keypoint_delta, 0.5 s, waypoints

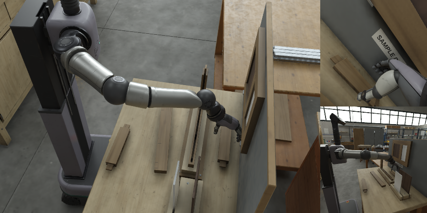R 242 997 766, 0 100 0, 98 0 -20, 70, tips 12 -2 104, 18 81 105, 3 80 106, -11 81 102. Base. Camera 1969, 0 74 67, 100 1 0

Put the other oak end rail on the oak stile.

R499520501511500498491500502t500505500i500494500m500496500r500495500 B500500500
